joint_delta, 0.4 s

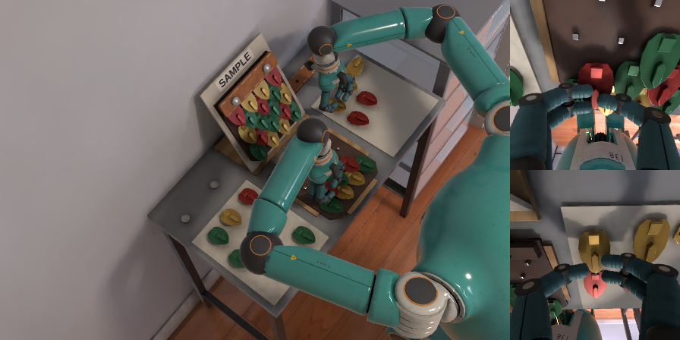R joints 103 66 -63 89 -80 102 -37, 525 -228 33, -24 2 -97, -8 -100 0, 15, tips 0 -16 129, 12 15 131, -12 15 131. L joints 116 42 -73 102 -75 94 -9, 412 11 35, -24 3 -97, -9 -100 -1, 4, tips 0 11 129, 12 -11 130, -12 -11 130. Torso joints 331. Base. Camera 72 649 1546, 32 -35 -88, -84 -54 -9

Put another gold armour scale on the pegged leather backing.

R489501498507494489502499t500501500i500500500m500500500 L488496492497484490495496t500489492i500511494m500511494
